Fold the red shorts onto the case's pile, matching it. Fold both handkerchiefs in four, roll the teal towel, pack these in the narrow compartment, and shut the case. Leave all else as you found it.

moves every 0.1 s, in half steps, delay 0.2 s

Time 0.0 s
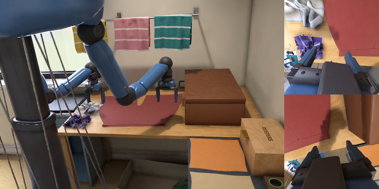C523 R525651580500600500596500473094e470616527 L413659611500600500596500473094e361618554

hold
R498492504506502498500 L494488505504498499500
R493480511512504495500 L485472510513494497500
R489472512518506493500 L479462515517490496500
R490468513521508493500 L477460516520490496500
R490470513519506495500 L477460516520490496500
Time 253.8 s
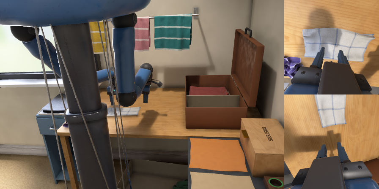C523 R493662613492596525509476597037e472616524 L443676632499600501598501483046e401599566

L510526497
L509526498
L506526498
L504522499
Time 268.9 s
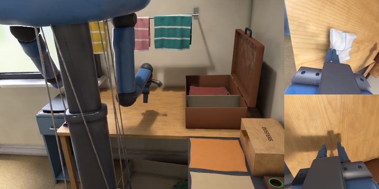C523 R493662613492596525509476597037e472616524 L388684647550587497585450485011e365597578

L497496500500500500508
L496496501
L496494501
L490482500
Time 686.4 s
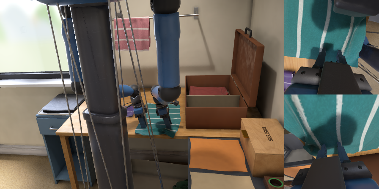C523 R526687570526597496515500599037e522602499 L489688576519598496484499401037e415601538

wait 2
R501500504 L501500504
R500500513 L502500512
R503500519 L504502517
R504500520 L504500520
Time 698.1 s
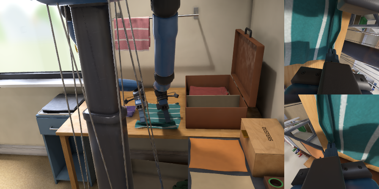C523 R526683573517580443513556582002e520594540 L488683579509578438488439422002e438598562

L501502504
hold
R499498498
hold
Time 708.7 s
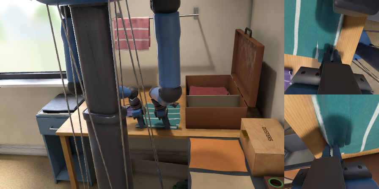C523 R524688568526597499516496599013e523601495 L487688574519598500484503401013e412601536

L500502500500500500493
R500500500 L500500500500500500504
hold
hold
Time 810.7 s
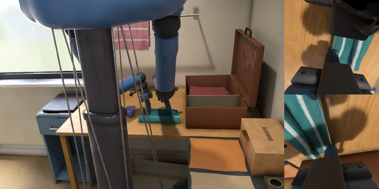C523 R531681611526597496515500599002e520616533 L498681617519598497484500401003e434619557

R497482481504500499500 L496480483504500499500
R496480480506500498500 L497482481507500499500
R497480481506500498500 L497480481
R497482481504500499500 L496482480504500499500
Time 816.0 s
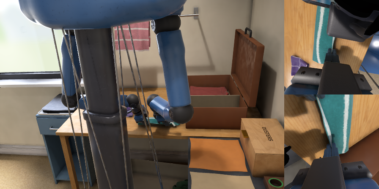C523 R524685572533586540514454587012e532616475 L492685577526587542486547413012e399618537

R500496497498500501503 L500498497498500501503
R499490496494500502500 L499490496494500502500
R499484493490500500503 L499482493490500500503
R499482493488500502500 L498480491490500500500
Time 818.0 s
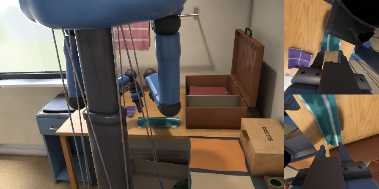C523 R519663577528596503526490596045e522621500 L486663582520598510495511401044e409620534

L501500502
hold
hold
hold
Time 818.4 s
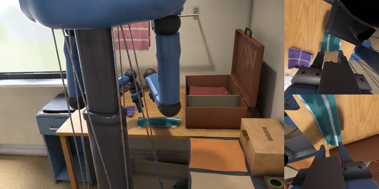C523 R519663578528596503526490596045e522621500 L486663583520598510495511401044e409620534

hold
R492500509501510502500 L476500518497490500500
R484502518501518504500 L452502532496480501500
R479502522501520504500 L443502537496478501500
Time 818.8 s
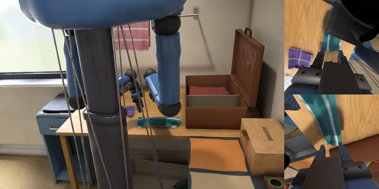C523 R519663578528596502527490596045e522621501 L486663583520598510496511401044e409620533

R479500525504520505500 L442500540496478501500
R481500524504522505500 L442500540496476501500
R481500521501522504500 L445500538497476503500
R481500521501520504500 L445500538497476503500
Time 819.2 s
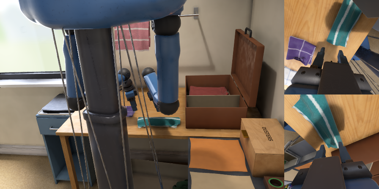C523 R514663583524597500544489589045e520621508 L471663593517598509516506401044e409619528

R482500522504520505500 L444502539497476503500
R482500522504520505500 L444502539497478503500
R481502521501520504500 L445500540497478503500
R481500521501520504500 L445500540496476501500
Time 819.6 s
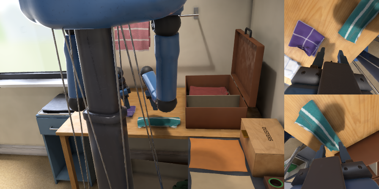C523 R511664588521598498556489582045e519620514 L461664600515598509531504405044e413620527

R482500522504522505500 L444500539496476501500
R482502522504522505500 L444500539497476503500
R481500521503520503500 L445502538497478503500
R479500522501520504500 L445502538497478503500
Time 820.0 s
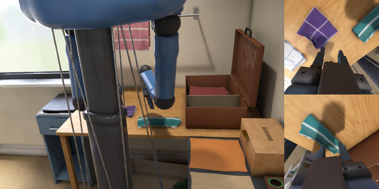C523 R506664592518598497569490571045e517620519 L448664609513599508547501412044e418620529

R479502522502520506500 L444500539497476503500
R479502525504520505500 L444500536496476501500
R476502525504522505500 L444502536496476501500
R470504527502524506500 L446504535497478503500
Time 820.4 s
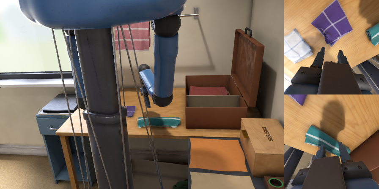C523 R502664597514599496580492560045e515618525 L436664617511599507562499422044e421621536

R467506530502524506500 L446506535497478503500
R463506533504524505500 L447508533497476503500
R461508535504524505500 L446508532496476501500
R461508535502524506500 L446508532496476501500
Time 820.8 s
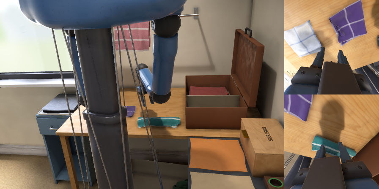C523 R495665604509599496590494544045e513616531 L423665625509599506575497434044e421621544

R460508536502524506500 L446508532497478503500
R460508536504524505500 L447510531497478503500
R460508533504524505500 L447510531496476501500
R460508533502524506500 L447508531496476501500
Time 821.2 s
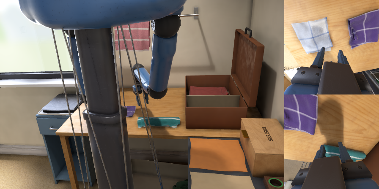C523 R485668613505600496597497524045e509612539 L410668632507600504587496450044e419621552

R461508535502524506500 L447508531497478503500
R463510533504524505500 L449510529497478503500
R467512530504522505500 L453512528496480501500
R474516525504520505500 L459516523496482501500
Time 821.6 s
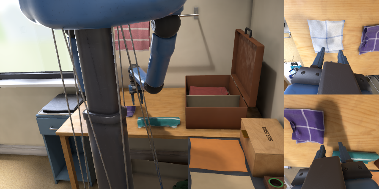C523 R477670619501600497600500508045e505608547 L400670638506600502593495465044e416619561

R477520519503516503500 L467518520498486501500
R480524514503514503500 L472522516500488503500
R483524514503512503500 L473524515498490501500
R485524513503512503500 L475524513498490501500
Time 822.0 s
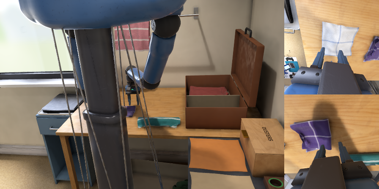C523 R471674624498600499600502494045e502605551 L391674643505600500597495477044e413617568

R486522511503512503500 L477522514498490501500
R492516506 L485514507
R497504503
L502500499
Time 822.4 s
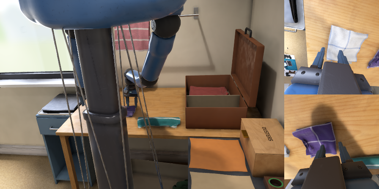C523 R468679627496600501599504485045e500602554 L386679646505600499599495484044e410615572

hold
hold
hold
R500514500 L501514502
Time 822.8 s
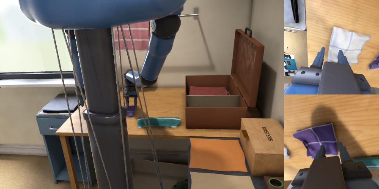C523 R468679627496600501599504485045e500602554 L386679646505600499599495484044e410615572

R500530500 L504528502501500502500
R500534503499502498500 L506534501
R500530503 L506532501
R500518500 L503518500
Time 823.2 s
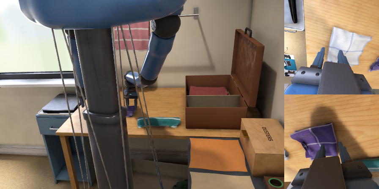C523 R468684627496600501599504485045e499600557 L386683647504600500599496484044e411615572

L502504499
hold
hold
L500500500
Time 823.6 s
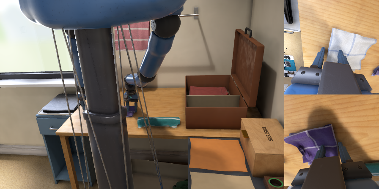C523 R468687627497600500599503484045e499599558 L387687646504600500599496484044e411615572

hold
hold
R500500500 L500500500
R500502500
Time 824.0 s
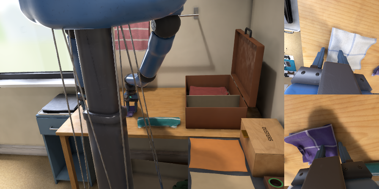C523 R468687627497600501599504484045e499599558 L387687646504600500599496484044e411615572

R500502500 L500502500
R500502500
hold
R500502500
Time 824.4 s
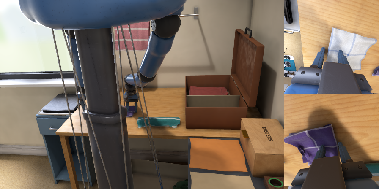C523 R468688627497600501599504484045e499598559 L387687647504600500599496484044e410615572

L502502499
R499502498
hold
hold
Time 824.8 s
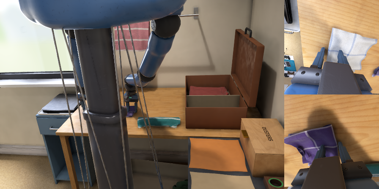C523 R468688627497600501599504484045e498598559 L387688647504600500599496484044e411615572

hold
L500500500
R502502499 L500502500
hold
R500502500
R500502500 L500502500
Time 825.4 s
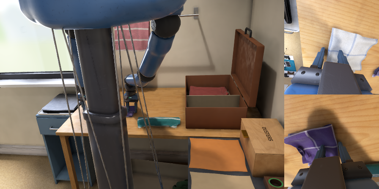C523 R468688627497600501599504484045e498598559 L387688647504600500599496484044e411615572

R500502500
R500502500
R500502500 L500502500
hold
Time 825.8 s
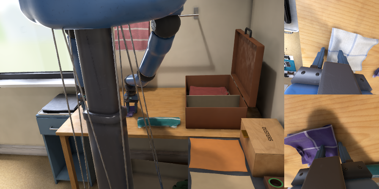C523 R468689627496600501599504484045e498597559 L387688647504600500599496484044e410615572

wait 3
L500502500
R500504500
L500502500
hold
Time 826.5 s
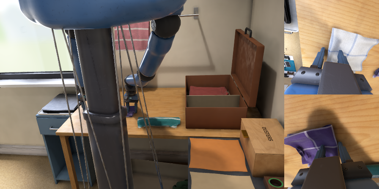C523 R468689627496600501599504484045e498597560 L387689646504600500599496484044e410615573

L500504500
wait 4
R502502499499500498494 L500504500500500500494
hold
R500504500500500500500
hold
L500502500
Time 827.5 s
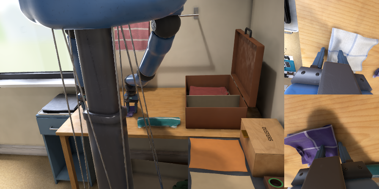C523 R468689627496600500599504484039e498597560 L387689646504600500599496484044e410615573

hold
L500504500
hold
R502504499499500498494 L498504501500500503494
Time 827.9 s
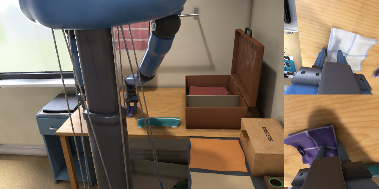C523 R468689627496600501599504484039e498597560 L387689646504600500599496484038e410615573

hold
R500506500500500500494
hold
R502504499
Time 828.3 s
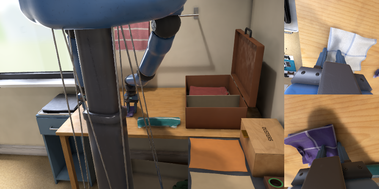C523 R468689627496600500599504484033e498597560 L387689646504600500599496484033e411615573

hold
hold
R502502499
L500502500
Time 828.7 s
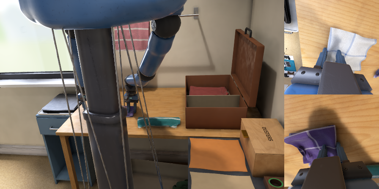C523 R468689627495600501599505484033e498597560 L387689646504600500599496484033e410615573

hold
R502504499 L498504501
hold
hold
hold
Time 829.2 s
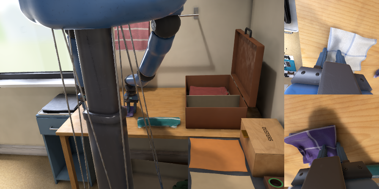C523 R468689627496600501599505484033e498597560 L387689646504600500599496484033e411615573

R502504499499500498493 L500506500500500500494
hold
L498504501
R502504499499500498504
hold
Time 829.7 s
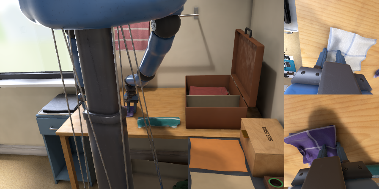C523 R468689627496600501599504484033e498597560 L387689647504600500599496484029e410615573

hold
hold
R502504499499500498497
L500504500
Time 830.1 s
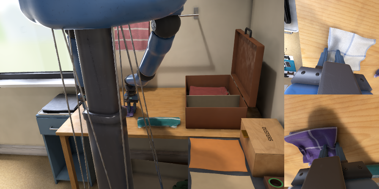C523 R468689627496600500599504484027e498597560 L387689647504600500599496484027e410615573

hold
R502504499502500499509
hold
R502504499499500498496 L500504500500500500493
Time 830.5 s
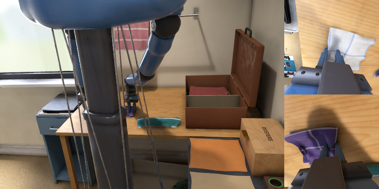C523 R468689627496600501599504484025e498597560 L387689647504600500599496484027e410615573

hold
hold
L500504500500500500504
hold
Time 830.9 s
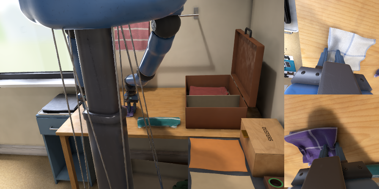C523 R468689627496600500599504484021e498597560 L387689647504600500599496484020e410615573

hold
R502504499500500500494 L499504498498500501494
hold
L500504500
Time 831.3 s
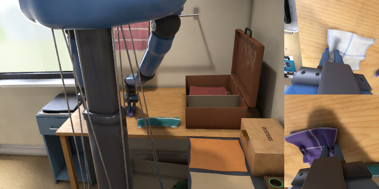C523 R468689627496600501599504484015e498597560 L387689647504600500599496484020e410615573

R502506499
R502506499499500498492 L500504500500500500492
R502504499499500498492 L500504500500500500492
R502506499500500500495
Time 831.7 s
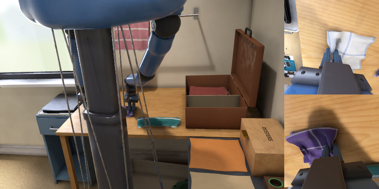C523 R468689627496600501599504484009e498597560 L387689647504600500599496484006e410615573

R502506499500500500495
R502504499499500498495
R502506499
hold
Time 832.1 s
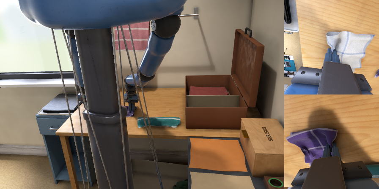C523 R468689627496600501599504484009e498597560 L387689647504600500599496484006e410615573

hold
L502506499
R502504499
hold
L500504500
R502506499
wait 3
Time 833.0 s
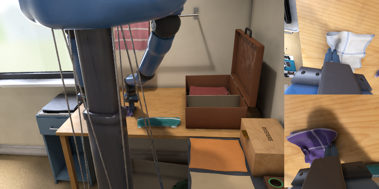C523 R468689627497600500599503484003e498596560 L387689647504600500599496484006e410615573

hold
R502504499
L502506499
hold
R502506499 L500504500
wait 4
L502506499
R502504499
hold
R502506499 L500504500
hold
hold
hold
L500506500
R502504499
hold
R502506499
hold
hold
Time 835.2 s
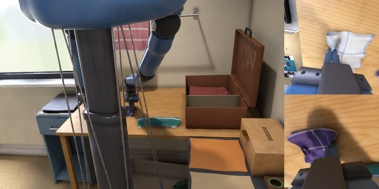C523 R468689627497600501599503484003e498597560 L387689646504600500599496484006e410615573

hold
hold
hold
L502504499
hold
L500506500
R502504499
hold
R502506499
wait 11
R502500499 L503502500
R500494497500498500500 L503498500
R500490497 L503492500
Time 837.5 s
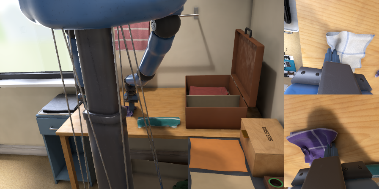C523 R468689627497600500599503484003e498597560 L387689646504600500599496484006e410615573

R500488500 L503486500501498502495
R497480500 L506478498
R493470501 L507472496500500500500
R493466501 L509468498499500498500
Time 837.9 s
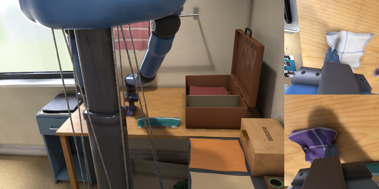C523 R468687627497600500599503485003e499599558 L388687647503600500599497485005e411616571

R494468499 L507468499
R494468499 L507468499
R493468501 L509466498499500498500
R493466501 L509466498
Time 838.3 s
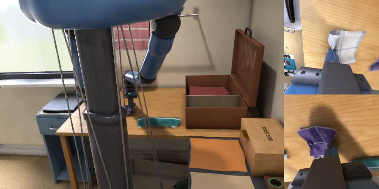C523 R467679627497600501599503485003e499601555 L389680646504600500599496485003e412616570

R493468501 L507470499
R496482501 L504482499
hold
R500500500
